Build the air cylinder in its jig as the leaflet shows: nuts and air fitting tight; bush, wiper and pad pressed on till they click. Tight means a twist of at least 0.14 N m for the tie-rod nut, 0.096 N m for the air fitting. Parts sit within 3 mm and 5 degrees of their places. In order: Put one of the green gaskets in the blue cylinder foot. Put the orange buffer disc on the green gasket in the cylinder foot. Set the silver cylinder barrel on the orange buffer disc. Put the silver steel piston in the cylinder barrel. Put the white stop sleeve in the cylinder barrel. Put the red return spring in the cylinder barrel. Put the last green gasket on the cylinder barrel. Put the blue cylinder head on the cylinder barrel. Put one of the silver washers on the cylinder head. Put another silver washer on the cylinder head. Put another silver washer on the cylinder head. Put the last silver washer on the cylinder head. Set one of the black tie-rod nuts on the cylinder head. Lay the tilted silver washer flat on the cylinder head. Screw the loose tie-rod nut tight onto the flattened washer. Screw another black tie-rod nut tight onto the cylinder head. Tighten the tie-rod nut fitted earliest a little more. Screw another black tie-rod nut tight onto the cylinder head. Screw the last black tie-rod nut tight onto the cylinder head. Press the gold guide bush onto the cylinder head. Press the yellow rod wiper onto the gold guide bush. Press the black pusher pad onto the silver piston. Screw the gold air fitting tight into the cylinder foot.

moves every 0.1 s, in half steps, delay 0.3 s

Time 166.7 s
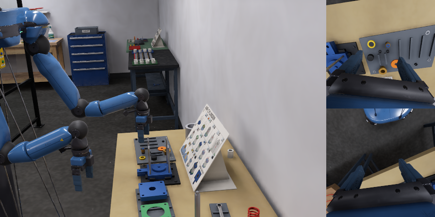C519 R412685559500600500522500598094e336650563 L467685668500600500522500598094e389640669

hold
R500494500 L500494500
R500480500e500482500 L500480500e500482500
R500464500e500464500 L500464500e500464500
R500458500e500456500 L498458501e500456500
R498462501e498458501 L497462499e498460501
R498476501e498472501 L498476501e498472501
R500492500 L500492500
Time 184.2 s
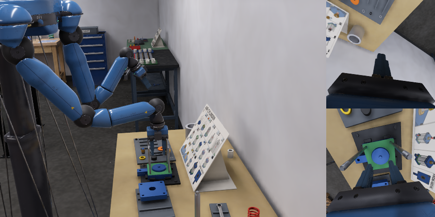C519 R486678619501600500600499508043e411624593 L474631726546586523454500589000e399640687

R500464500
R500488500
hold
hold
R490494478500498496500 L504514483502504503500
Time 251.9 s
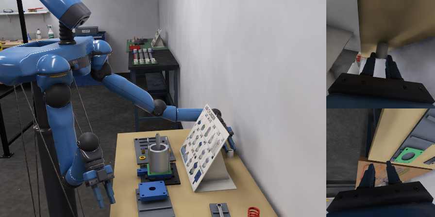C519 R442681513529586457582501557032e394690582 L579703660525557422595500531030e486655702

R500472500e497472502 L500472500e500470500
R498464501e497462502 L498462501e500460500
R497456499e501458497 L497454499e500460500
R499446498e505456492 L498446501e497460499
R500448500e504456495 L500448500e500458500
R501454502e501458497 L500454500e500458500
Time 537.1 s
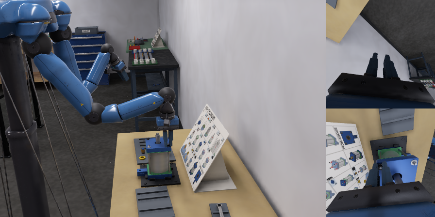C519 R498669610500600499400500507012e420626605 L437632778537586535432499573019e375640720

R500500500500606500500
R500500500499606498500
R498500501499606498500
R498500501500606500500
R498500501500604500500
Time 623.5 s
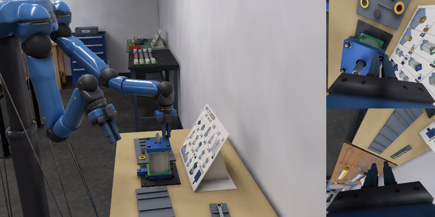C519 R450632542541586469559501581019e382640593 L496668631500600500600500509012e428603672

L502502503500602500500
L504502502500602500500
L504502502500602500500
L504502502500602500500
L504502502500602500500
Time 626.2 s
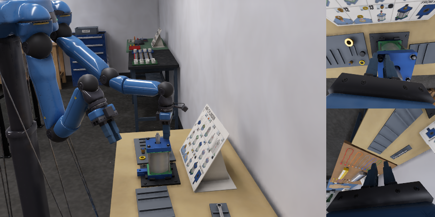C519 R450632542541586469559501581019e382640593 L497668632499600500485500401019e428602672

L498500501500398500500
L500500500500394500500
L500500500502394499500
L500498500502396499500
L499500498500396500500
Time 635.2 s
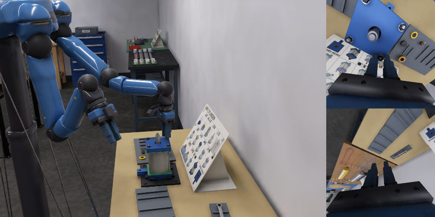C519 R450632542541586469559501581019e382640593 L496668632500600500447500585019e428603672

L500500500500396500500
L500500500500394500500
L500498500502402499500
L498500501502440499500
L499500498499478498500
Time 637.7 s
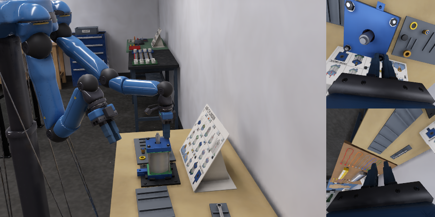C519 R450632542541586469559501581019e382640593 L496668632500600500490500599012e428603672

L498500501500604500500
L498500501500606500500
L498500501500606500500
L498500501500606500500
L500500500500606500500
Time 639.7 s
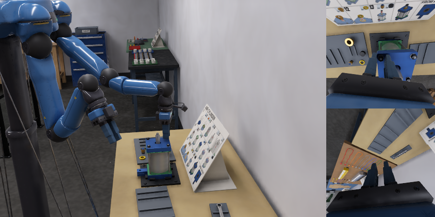C519 R450632542541586469559501581019e382640593 L496668632500600500485500401019e428603672

L500498500500416500500
L500500500500398500500
L498500501500394500500
L498500501500394500500
L500500500502396499500
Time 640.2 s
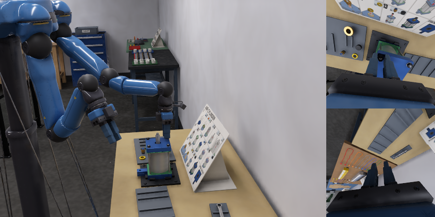C519 R450632542541586469559501581019e382640593 L496668632500600500528500404019e428603672

L500498500502394499500
L500498500500394500500
L500500500500396500500
L500500500500396500500
L498500501500394500500
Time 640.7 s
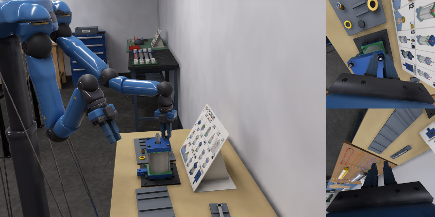C519 R450632542541586469559501581019e382640593 L496668632500600500596500473019e428603672

L498500501500394500500
L500498500500394500500
L500498500500394500500
L500500500500394500500
L500500500500394500500
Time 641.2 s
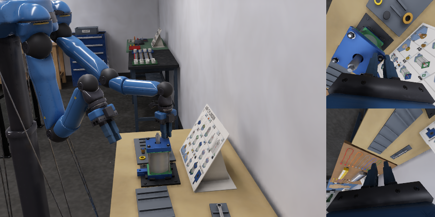C519 R450632542541586469559501581019e382640593 L496668632500600500568500574019e428603672

L500498500500396500500
L498498501500396500500
L498500501500394500500
L500500500500394500500
L500500500500394500500
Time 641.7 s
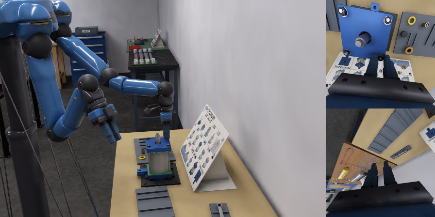C519 R450632542541586469559501581019e382640593 L496668632500600500484500599019e428603672

L500500500500394500500
L500500500500396500500
L500498500502396499500
L498498501502394499500
L497500499500402500500
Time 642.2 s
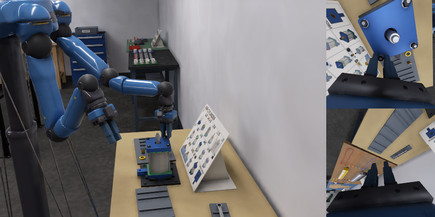C519 R450632542541586469559501581019e382640593 L496668632499600500408499539019e428603672

L499500498500440500500
L500498500499478498500
hold
hold
L500500500500502500489
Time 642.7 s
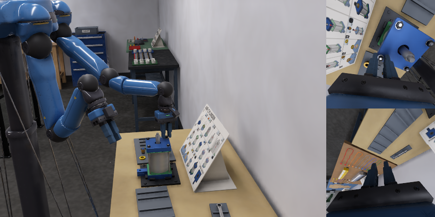C519 R450632542541586469559501581019e382640593 L496668632500600500407500464019e428603672

hold
hold
hold
hold
hold
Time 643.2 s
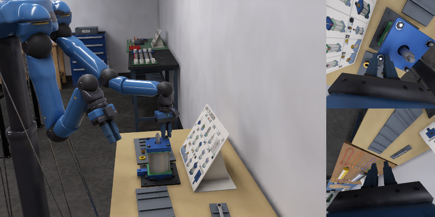C519 R450632542541586469559501581019e382640593 L496668632500600500407500464013e427603672

L500498500500506500500
L500498500500544500500
L500498500500586500500
L500498500500602500500
L500498500500604500500
L500498500500606500500
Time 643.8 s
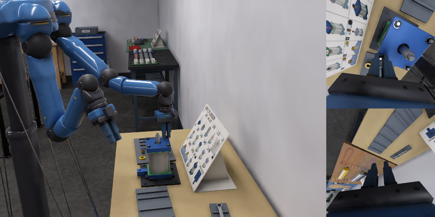C519 R450632542541586469559501581019e382640593 L496668632500600500403500477012e427603672

L500500500500606500500
L500500500500604500500
L500500500500604500500
L500500500500606500500
L500500500500606500500
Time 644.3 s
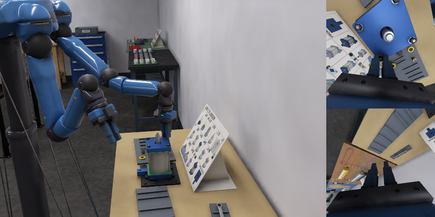C519 R450632542541586469559501581019e382640593 L496668632500600500435500576012e428603672

L500500500500606500500
L498500501500606500500
L498500501500604500500
L498500501500604500500
L498500501500606500500
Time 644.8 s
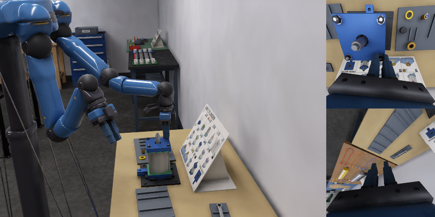C519 R450632542541586469559501581019e382640593 L496668632500600500530500595012e428603672

L498500501500606500500
L500500500500604500500
L500500500500604500500
L501500502500606500500
L501500502500606500500
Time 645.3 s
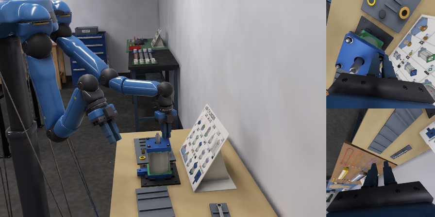C519 R450632542541586469559501581019e382640593 L496668632500600500597500526012e428603672

L501500502500606500500
L501500502500606500500
L501500502500606500500
L501500502500606500500
L501500502500604500500
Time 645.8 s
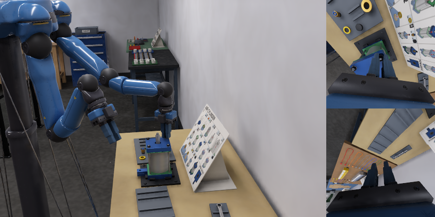C519 R450632542541586469559501581019e382640593 L496668632499600500573500432012e428603672

L500500500500598500515
L500500500499562498507
hold
L501500502500502500500
hold
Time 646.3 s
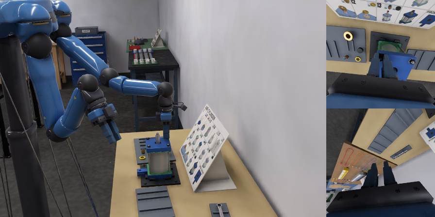C519 R450632542541586469559501581019e382640593 L496668632499600500489500401012e428603672

hold
L500500500500492500500
L500498500500456500500
L499498498500416500500
L499498498500398500500
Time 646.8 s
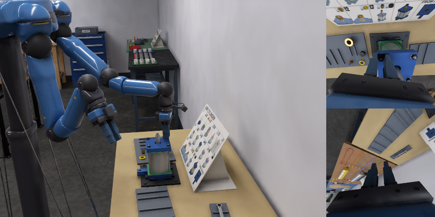C519 R450632542541586469559501581019e382640593 L496668632500600500486500401019e428603672

L498500501500394500500
L498500501500394500500
L500500500500394500500
L500500500500396500500
L500498500500396500500
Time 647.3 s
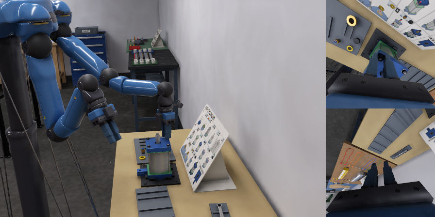C519 R450632542541586469559501581019e382640593 L496668632500600500563500423019e428603672

L500498500500394500500
L500500500500394500500
L498500501500394500500
L498498501500394500500
L500500500500394500500
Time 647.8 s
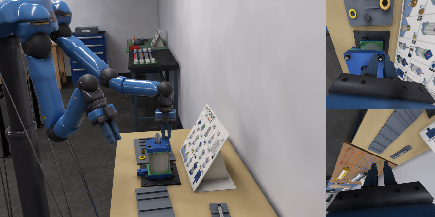C519 R450632542541586469559501581019e382640593 L496668632500600500600500502019e428603672

L500500500500396500500
L500498500500396500500
L500498500500394500500
L500500500500394500500
L500500500500394500500
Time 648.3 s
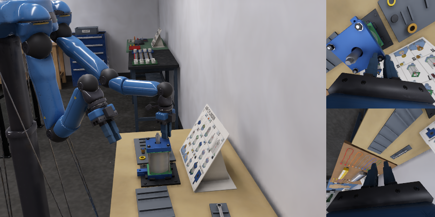C519 R450632542541586469559501581019e382640593 L496668632500600500552500586019e428603672

L500500500500394500500
L498500501500394500500
L498500501500396500500
L500500500500396500500
L500498500500394500500
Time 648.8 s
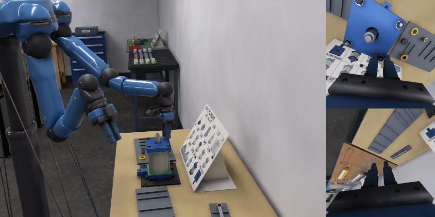C519 R450632542541586469559501581019e382640593 L496668632500600500455500589019e428603672

L500498500500394500500
L500500500500394500500
L500500500499402498500
L498500501499440498500
L497500499500480500500
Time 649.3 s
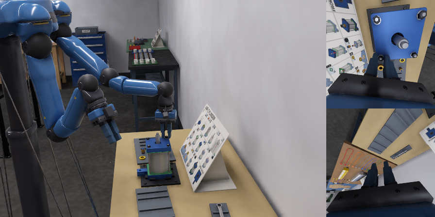C519 R450632542541586469559501581019e382640593 L496668632499600500400499510019e428603672

hold
hold
L500500500500500500489
hold
hold
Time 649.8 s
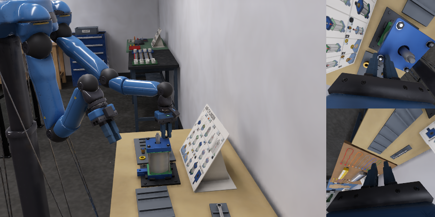C519 R450632542541586469559501581019e382640593 L496668632500600500407500463019e428603672

hold
L500498500500508500500
L500498500500546500500
L500498500500584500500
L500498500500602500500
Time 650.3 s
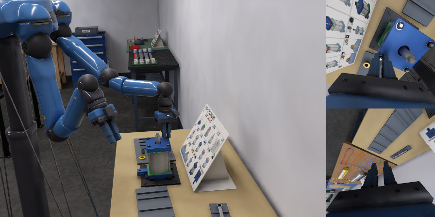C519 R450632542541586469559501581019e382640593 L496669632500600500407500464012e428603672

L500498500500606500500
L500498500500606500500
L500498500500604500500
L500498500500604500500
L500498500500606500500
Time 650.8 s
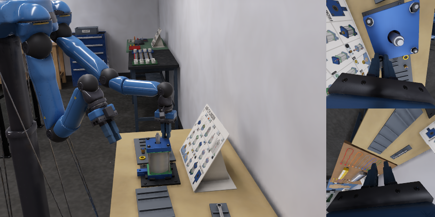C519 R450632542541586469559501581019e382640593 L496669632500600500416500554012e428603672

L500498500500606500500
L500498500500606500500
L500498500500606500500
L500498500500604500500
L500498500500604500500
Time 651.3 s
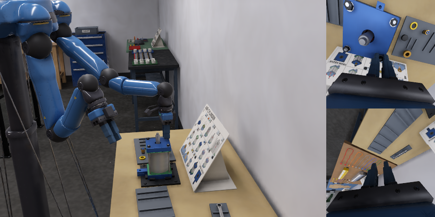C519 R450632542541586469559501581019e382640593 L496669632500600500500500600012e428603672

L500498500500606500500
L500498500500606500500
L500498500500604500500
L500498500500606500500
L500498500500606500500
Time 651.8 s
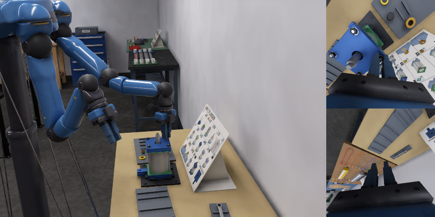C519 R450632542541586469559501581019e382640593 L496669632500600500585500553012e428603672

L500498500500606500500
L500498500500606500500
L500498500500604500500
L500498500500604500500
L500498500500606500500
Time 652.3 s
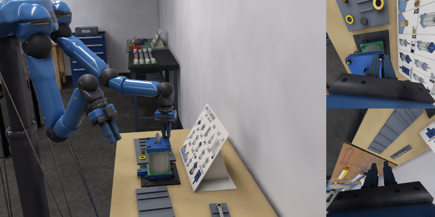C519 R450632542541586469559501581019e382640593 L496669632500600500590500457012e428603672

L500498500500606500500
L500500500498606501500
L500500500498598501515
L500498500500560500507
L500498500500520500500
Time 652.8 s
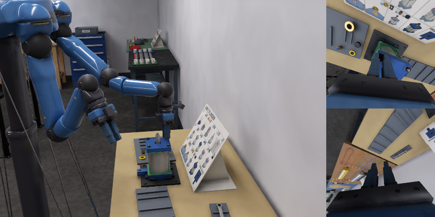C519 R450632542541586469559501581019e382640593 L496669632500600501522501402012e428603672

hold
hold
L498500501
L498500501500492500500
L498500501500456500500
